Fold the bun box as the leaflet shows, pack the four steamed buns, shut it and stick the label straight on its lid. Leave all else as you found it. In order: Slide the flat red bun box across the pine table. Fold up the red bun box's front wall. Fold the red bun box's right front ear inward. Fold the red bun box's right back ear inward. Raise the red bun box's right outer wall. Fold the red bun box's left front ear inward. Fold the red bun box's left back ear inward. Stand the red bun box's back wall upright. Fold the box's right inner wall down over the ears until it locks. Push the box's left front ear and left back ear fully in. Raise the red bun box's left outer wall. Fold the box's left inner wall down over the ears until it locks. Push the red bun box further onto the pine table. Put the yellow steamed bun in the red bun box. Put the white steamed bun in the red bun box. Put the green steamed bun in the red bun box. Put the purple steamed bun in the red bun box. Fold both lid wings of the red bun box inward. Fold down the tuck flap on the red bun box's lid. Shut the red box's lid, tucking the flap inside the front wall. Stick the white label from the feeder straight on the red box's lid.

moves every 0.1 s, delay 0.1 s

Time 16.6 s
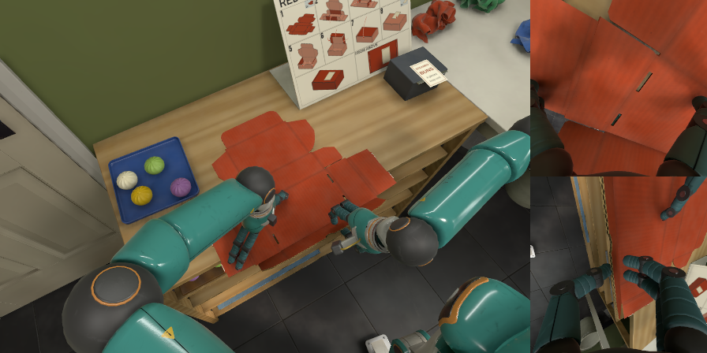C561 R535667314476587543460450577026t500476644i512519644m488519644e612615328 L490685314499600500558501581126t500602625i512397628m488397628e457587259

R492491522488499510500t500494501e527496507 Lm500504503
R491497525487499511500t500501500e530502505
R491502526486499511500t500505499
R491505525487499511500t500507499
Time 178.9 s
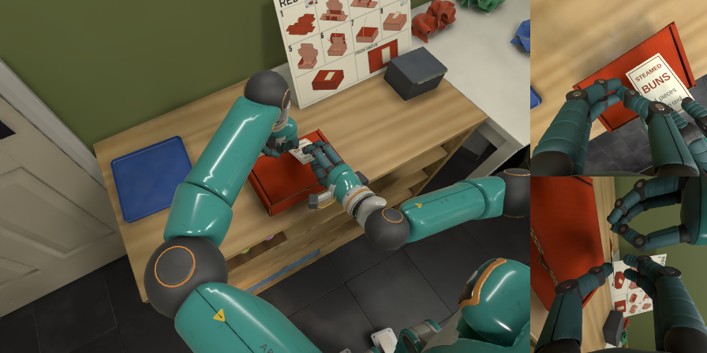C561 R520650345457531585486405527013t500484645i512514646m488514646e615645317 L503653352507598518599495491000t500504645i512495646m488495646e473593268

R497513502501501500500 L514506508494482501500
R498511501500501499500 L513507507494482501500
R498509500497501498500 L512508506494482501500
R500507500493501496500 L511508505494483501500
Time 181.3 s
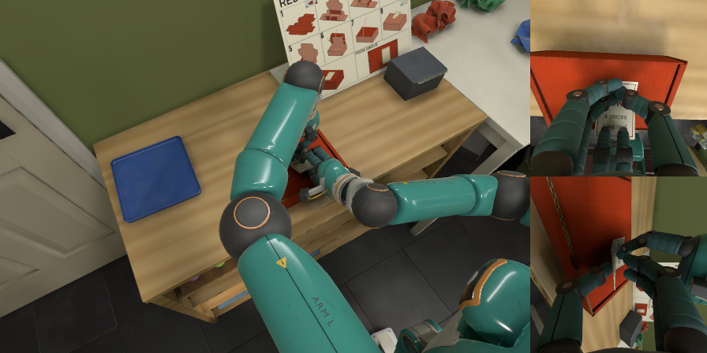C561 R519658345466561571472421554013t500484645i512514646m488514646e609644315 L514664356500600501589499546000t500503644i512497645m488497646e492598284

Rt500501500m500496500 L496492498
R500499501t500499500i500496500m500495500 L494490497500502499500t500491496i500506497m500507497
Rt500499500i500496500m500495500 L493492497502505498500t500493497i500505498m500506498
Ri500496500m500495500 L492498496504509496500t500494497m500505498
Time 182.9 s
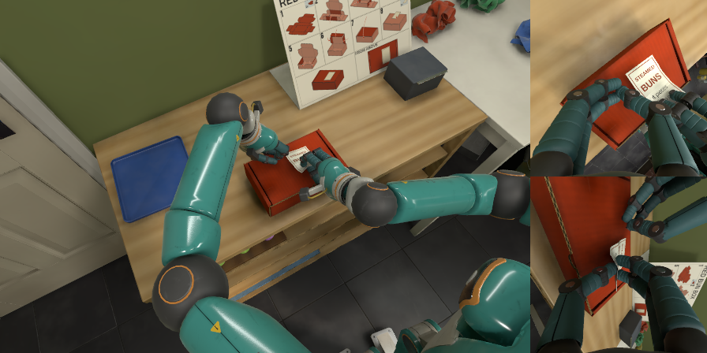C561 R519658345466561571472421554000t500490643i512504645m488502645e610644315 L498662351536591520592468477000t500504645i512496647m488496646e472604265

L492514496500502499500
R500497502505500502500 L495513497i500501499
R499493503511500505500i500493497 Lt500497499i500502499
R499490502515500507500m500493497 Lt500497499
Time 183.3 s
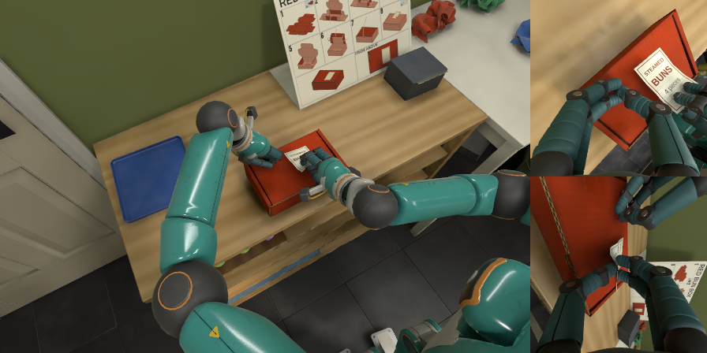C561 R519657346464557574474418550000t500490644i512504645m488502645e610644315 L496664351538590520591467475000t500505645i512496646m488499644e471606264

R499487500516500508500
R500485499514500507500 Lt500498499m500498502
R500484499511500506500t500507497i500494498m500494498e504498504 L500504498
R501488498507500503500t500503499i500497499m500498499 L500493498499500502500m500497502
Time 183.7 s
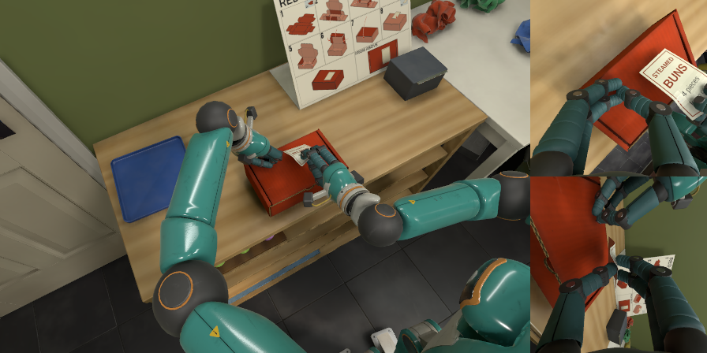C561 R519650346459534585484406530000t500490644i512504645m488502645e613645316 L496664351538590520591467475000t500506645i512496646m488500644e472606264

R501492497503500501500t500499500i500501500m500501500 L501479498500499503500
R501495497t500498500i500502500m500502500 L505472499500498508500m500499500
Rt500497500i500503500m500503500 L509476499500497513500
Rt500496500i500504500m500504500 L512485499500496517500
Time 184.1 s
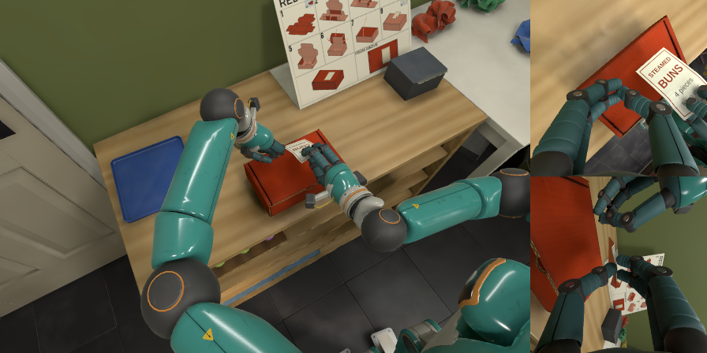C561 R519647345458531586485405527000t500489644i512505645m488504645e613644316 L497656350530593520594475477000t500505645i512496646m488496646e470601263

L511491499500495517500
L508495500500497512500
Rt500499500
hold
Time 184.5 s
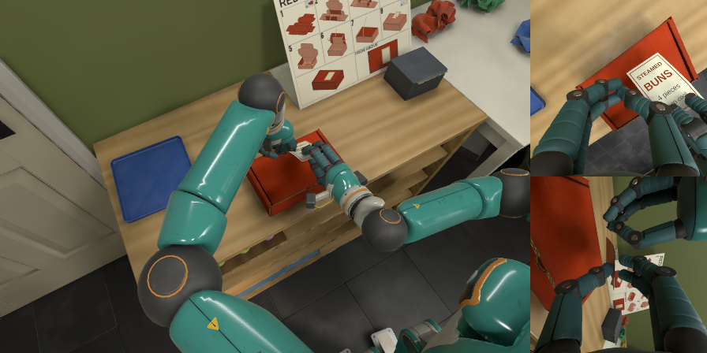C561 R519647345458531586485405527006t500485644i512509645m488507645e613644316 L501652350509597521598495482000t500505645i512496646m488496646e471594266

hold
hold
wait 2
R501501499 Lm500501500
hold
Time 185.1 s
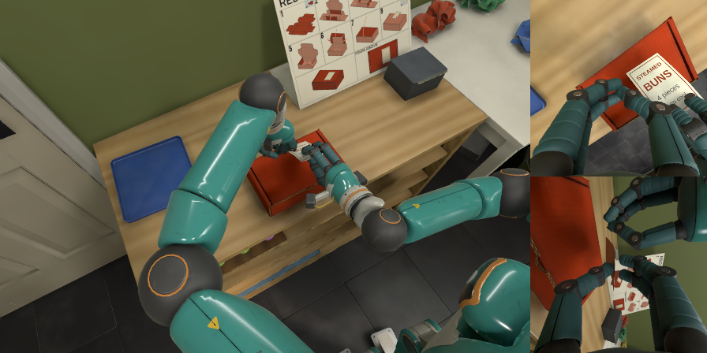C561 R519647345458531586485405527006t500485644i512509645m488507645e613644316 L501652350509597520598495482000t500505645i512496646m488496646e471594266

R500501500
hold
hold
hold
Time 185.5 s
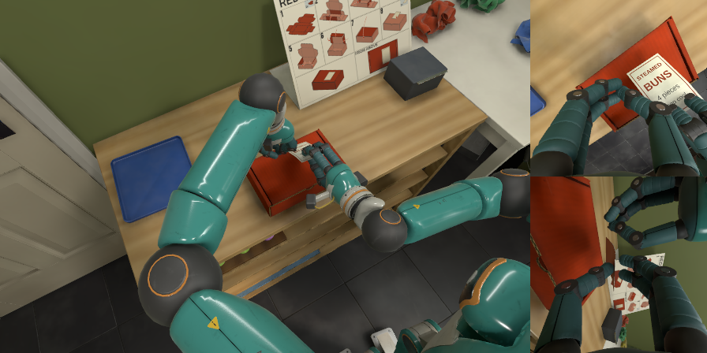C561 R519648345458531586485405527006t500485644i512509645m488507645e613645316 L501652350509597520598495482000t500505645i512496646m488497646e471594266

R499507502501500500500t500501500 L505502505497492500500t500498499
R498513504502499499500 L511504510495485501500
R498515504 L514506513494482501500
R499514504501499498500 L513506512494482501500
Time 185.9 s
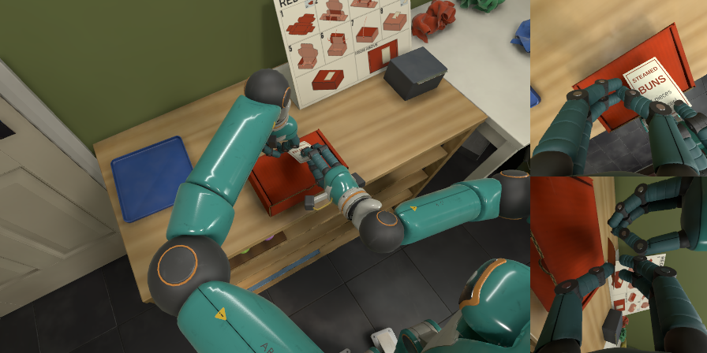C561 R519650345458530586485405526005t500485644i512509645m488507645e614645316 L503653352507598517600494493000t500505645i512496646m488497646e475594270

R498512502500499497500 L512507509494483501500
R499510502499500497500 L512507508494483501500
R499507501494500496500t500500499 L511507507494483501500
R500505501489500494500e495495503 L511509504494483501500
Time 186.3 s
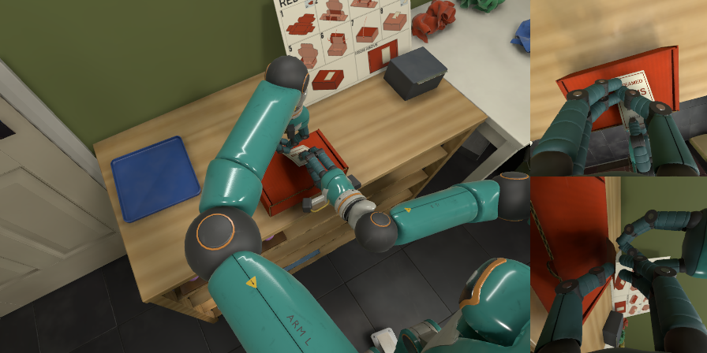C561 R518656347459531586481405525005t500486644i512509645m488507645e614646315 L508656356502600509598496520000t500505645i512496646m488497646e484595279

R499503501486500493500e493492505 L510508503495485501500
R499502500485500493500t500499500 L508509502496487500500
R500502500486500494500 L505510501498491500500
R500501501489500495500 L502513500498495500500
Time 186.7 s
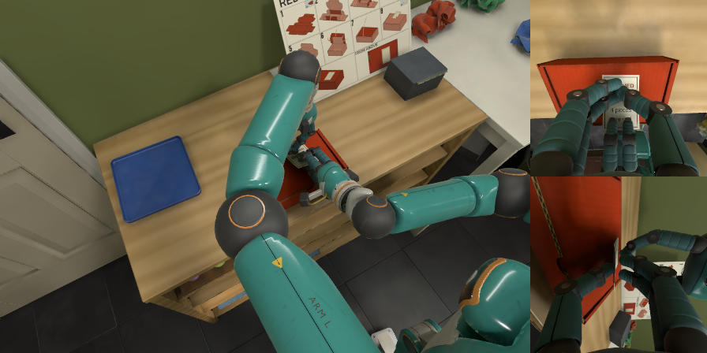C561 R518658347463550578472414542005t500486643i512509645m488507645e611644316 L512660358500600501591499541000t500505645i512496646m488497646e492596284

R500501501493500496500 L501515500499498500500
R500501500496500498500t500500501 L500515501
L500509500
L500509500t500494498i500504499m500504498
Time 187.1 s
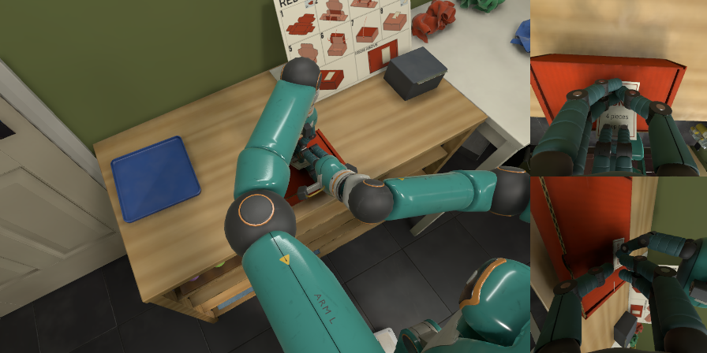C561 R518658347466561571467421552007t500484644i512509645m488507645e609642316 L513664358500600500589500546000t500504644i512496646m488497646e494598285

Lt500490495i500508497m500508496
Lt500488495m500509496
Li500508497
hold
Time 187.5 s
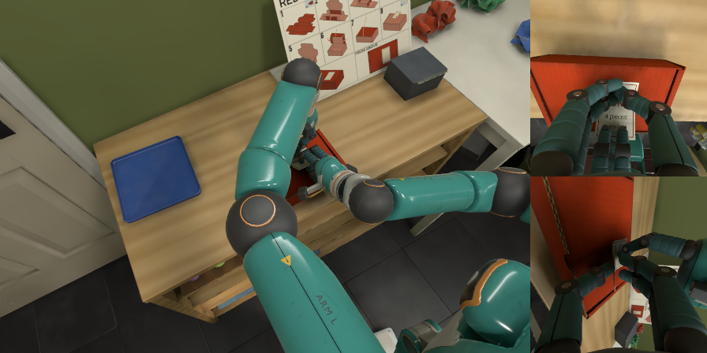C561 R518659346466562571467421553006t500485644i512509645m488507645e609642316 L513664358500600501589499546000t500503644i512497645m488497645e494599285

R499499502
R499498503
hold
hold
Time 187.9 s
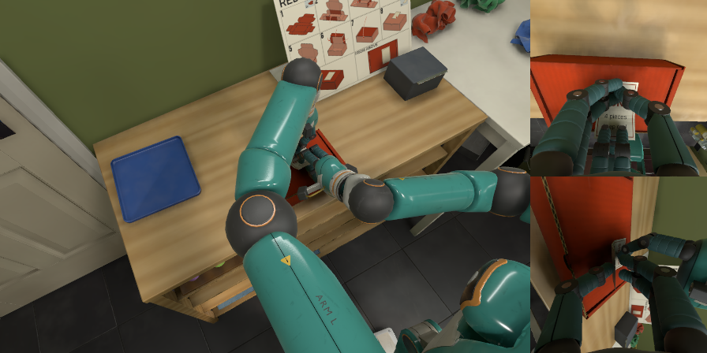C561 R518658347466562571467421552006t500485644i512509645m488507645e609642316 L513664358500600501589499546000t500502644i512497645m488497645e494599285

R499500501t500501499
hold
R500500500
R500499499
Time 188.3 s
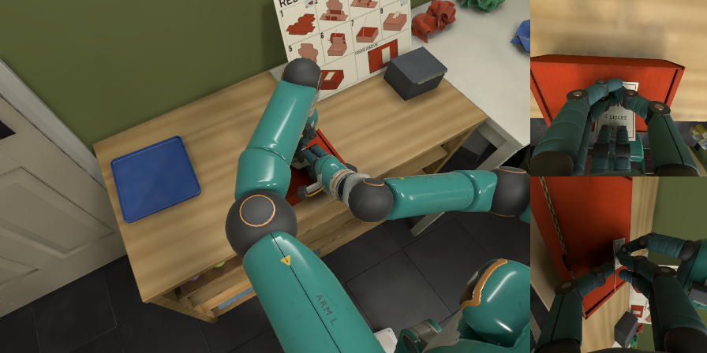C561 R518658347466562571467421552005t500486644i512509645m488507645e609642316 L513664358500600501589499546000t500502644i512497645m488497645e494599285

R501499498
R501499498
R501499498
R501499498
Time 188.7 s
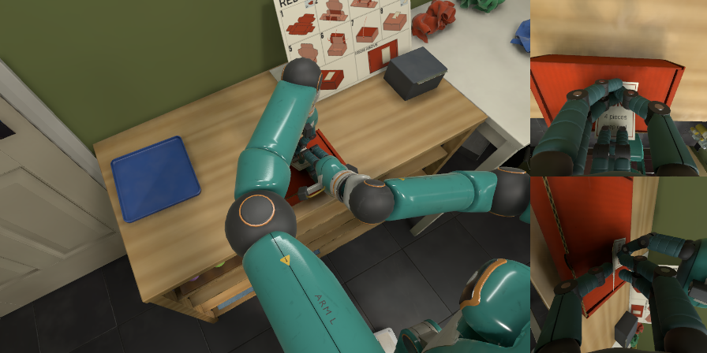C561 R519658346466561571467421552007t500484644i512509645m488507645e609642316 L513664358500600501589499546000t500502644i512497645m488497645e494599285

R501499497t500503499
Lt500492496i500507497m500507497
R500500498
R501500498
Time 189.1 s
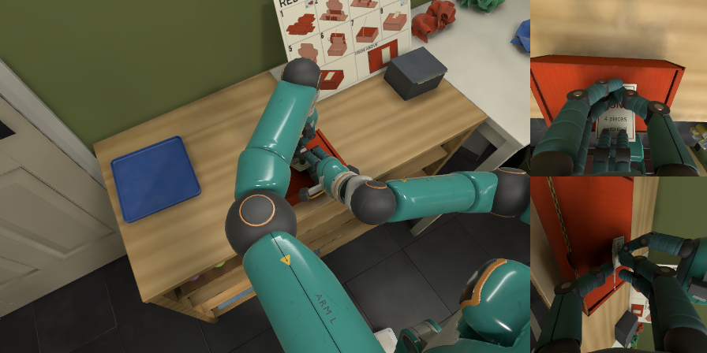C561 R519658345466561571467421552006t500485644i512509645m488507645e609643316 L513664358500600501589499546000t500502644i512497645m488497645e494599285

R501500498 Lt500491496m500508497
R501499498
R501499498
R501499498t500502499i500501500m500501500 Lt500492496
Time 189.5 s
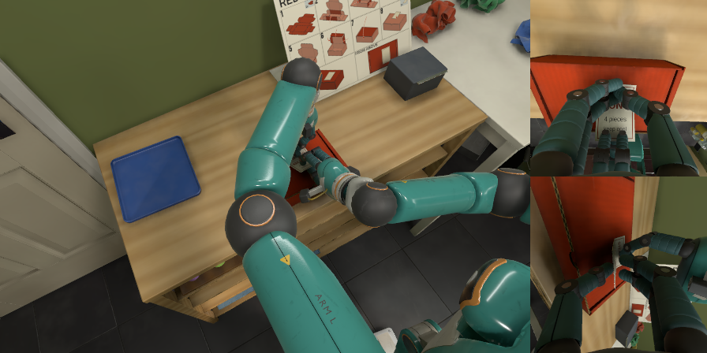C561 R519658345466561571467421552006t500485644i512509645m488507645e609643316 L513664358500600501589499546000t500502644i512497645m488498645e494599285

Rt500500501i500504501m500505501 Lm500507497
R500501500t500499502i500505501m500506501
R500501499m500506501
R501500499t500499501
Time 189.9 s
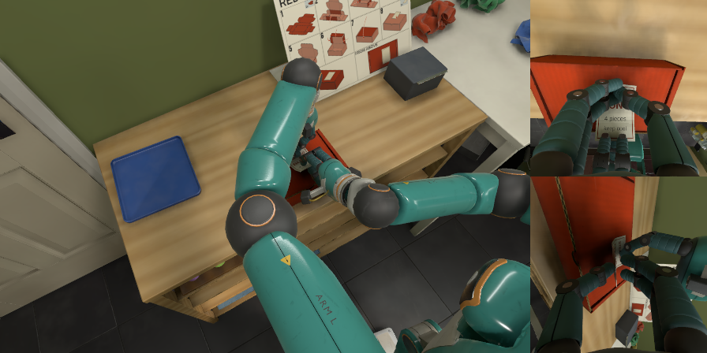C561 R520658344466561571467421552009t500486645i512512646m488512646e610643315 L513664358500600501589499546000t500502644i512497645m488498645e494599285

R501500499t500499500 Lt500491496m500508497
Rt500499500i500501500
R500501499
R500500499 Lt500492496m500507497
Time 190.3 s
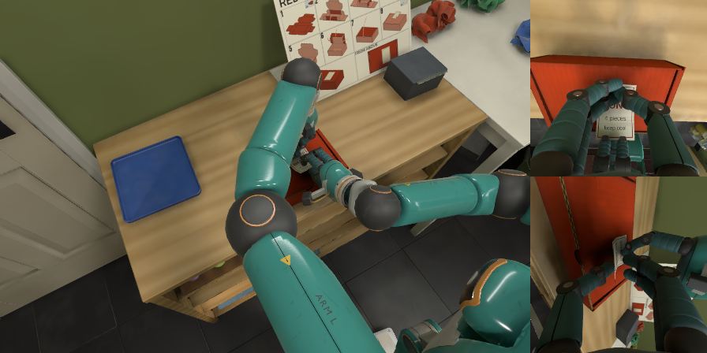C561 R520658343466561571467421552012t500485645i512514646m488514646e610643315 L513664358500600501589499546000t500502644i512497645m488498645e494599285

R500500499
R500500499
hold
R500500499
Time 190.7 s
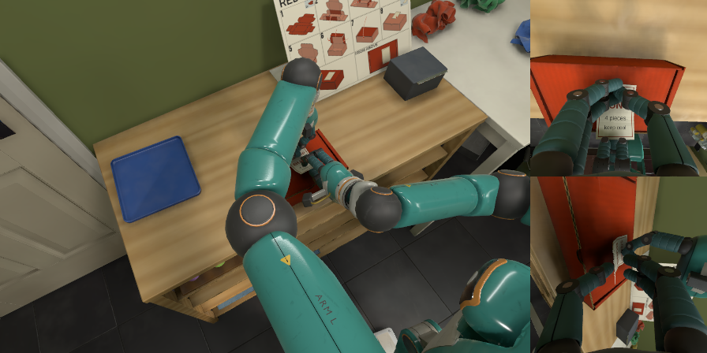C561 R521658342466561571467421552013t500485645i512514646m488514646e610644315 L513664358500600501589499546000t500502644i512497645m488498645e494599285

R501500499 Lt500491496
R501501499
hold
Lt500492496
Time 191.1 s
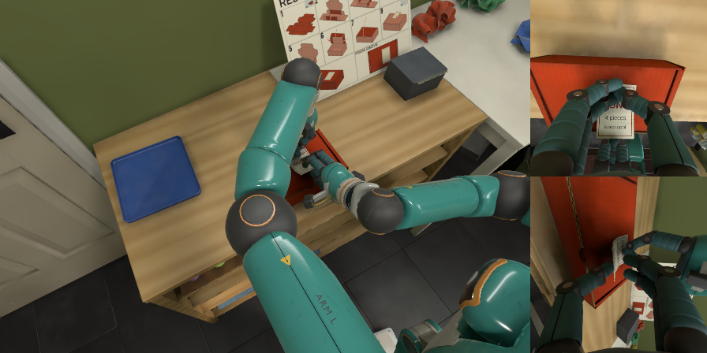C561 R521658341466561571467421552013t500485645i512514646m488514646e610644315 L513664358500600501589499546000t500502644i512497645m488498645e494599285

hold
hold
hold
hold
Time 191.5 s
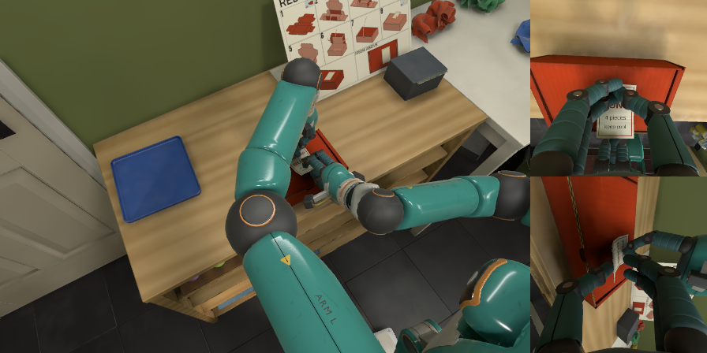C561 R521658341466561571467421552013t500485645i512514646m488514646e610644315 L513664358500600501589499546000t500502644i512497645m488498645e494599285

R500501500 Lt500491496
Lm500508497
hold
R499501501 Lt500492496m500507497
hold
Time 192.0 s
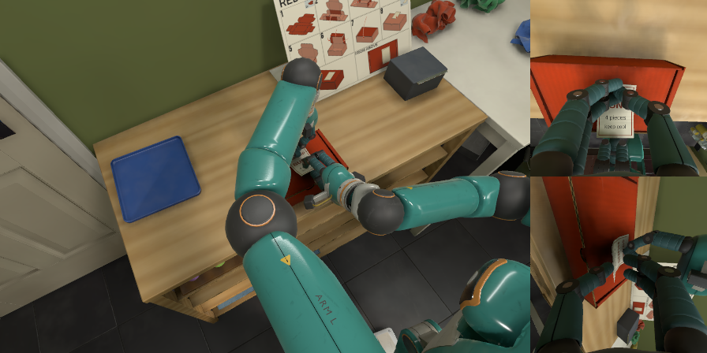C561 R521658341466561571467421552013t500485645i512514646m488514646e610644315 L513664358500600501589499546000t500502644i512497645m488498645e494599285

hold
R500501500
R500501499
R501502499
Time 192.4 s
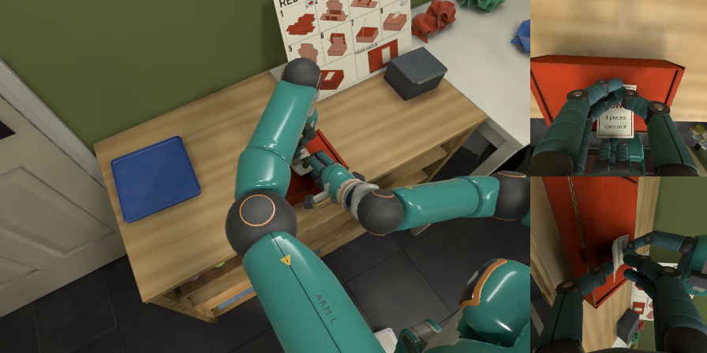C561 R521658341466561571467421552013t500485645i512514646m488514646e610644315 L513664358500600501589499546000t500502644i512497645m488498645e494599285

R501502499
R501502499
R500501498 Lt500491496
R500501498
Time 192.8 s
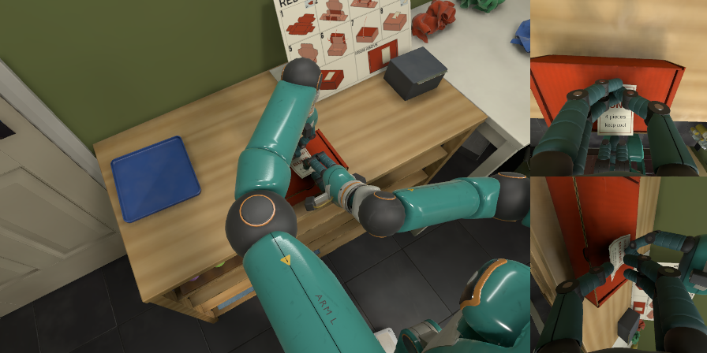C561 R522658340466561571467421552013t500485645i512514646m488514646e611645314 L513664358500600501589499546000t500502644i512497645m488498645e494599285

R500501499
R501502499 Lt500492496
hold
R500501500
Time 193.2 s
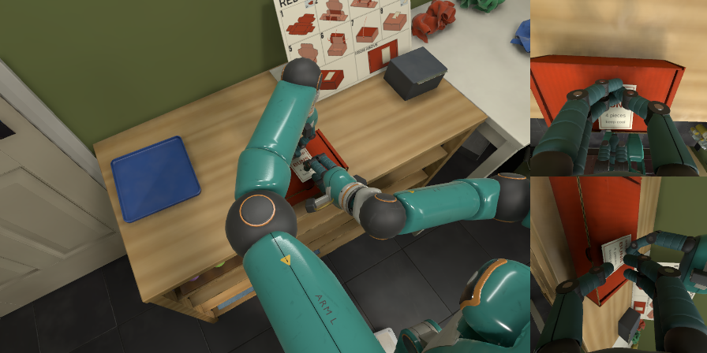C561 R522659339466561571467421552013t500485645i512514646m488514646e611645314 L513664358500600501589499546000t500502644i512497645m488498645e494599285

hold
hold
R508496493e504500502 L499501499t500491496
R516492486t500495500i500505500m500505500e509502502 L500494497m500508497
